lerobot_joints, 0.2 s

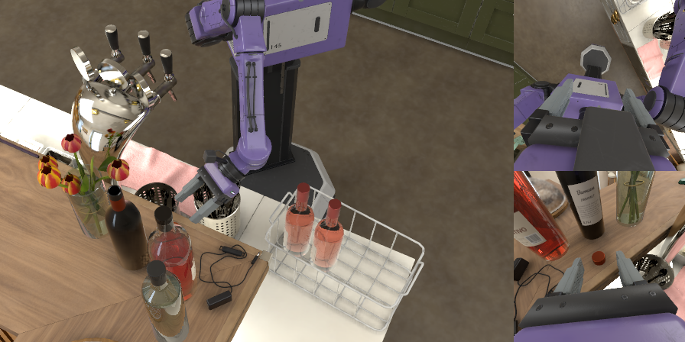R joints 145 -11 -11 98 100 59 104, 569 -442 62, 21 -86 -47, -97 -24 0, 60. L joints 170 -1 62 56 62 -161 129, 293 -21 390, 0 0 -100, 0 -100 0, 94. Torso joints 831. Camera 1415 -576 1486, -52 19 -83, 33 95 1
{"right_j1.pos": 144.9, "right_j2.pos": -10.8, "right_j3.pos": -11.0, "right_j4.pos": 97.8, "right_j5.pos": 100.0, "right_j6.pos": 58.8, "right_j7.pos": 104.2, "right_grip.pos": 64, "left_j1.pos": 169.6, "left_j2.pos": -0.9, "left_j3.pos": 62.4, "left_j4.pos": 56.5, "left_j5.pos": 61.8, "left_j6.pos": -161.3, "left_j7.pos": 129.1, "left_grip.pos": 100, "t1.pos": 830.7}

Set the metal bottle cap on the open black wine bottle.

{"right_j1.pos": 142.9, "right_j2.pos": -9.3, "right_j3.pos": -12.3, "right_j4.pos": 96.1, "right_j5.pos": 99.2, "right_j6.pos": 57.7, "right_j7.pos": 104.7, "right_grip.pos": 64, "left_j1.pos": 169.5, "left_j2.pos": -1.0, "left_j3.pos": 62.3, "left_j4.pos": 56.3, "left_j5.pos": 61.9, "left_j6.pos": -161.4, "left_j7.pos": 129.2, "left_grip.pos": 100, "t1.pos": 830.6}
